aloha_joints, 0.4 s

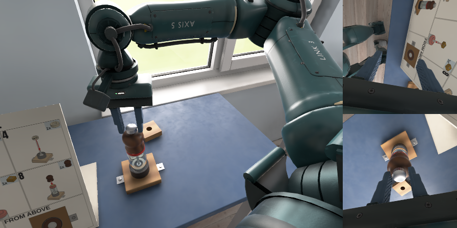R joints 113 40 -97 116 -71 90 -76, 379 -128 198, 0 0 -100, 49 87 0, 32. L joints 130 45 -114 130 -64 78 -31, 317 150 183, -1 0 -100, 95 -30 -1, 66. Torso joints 408. Base. Head -35 40. Camera 99 -49 466, 63 -44 -64, -57 -82 0
[2.267, 0.777, -1.982, 2.271, -1.120, 1.355, -0.534, 0.60, 1.981, 0.696, -1.691, 2.020, -1.231, 1.567, -1.321, 0.29, 0.408, 0.000, 0.000, 0.000, -0.605, 0.695]

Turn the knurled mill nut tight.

[2.268, 0.777, -1.982, 2.270, -1.119, 1.356, -0.535, 0.60, 1.896, 0.704, -1.592, 2.021, -1.267, 1.628, -2.259, 0.29, 0.407, 0.000, 0.000, 0.000, -0.604, 0.695]
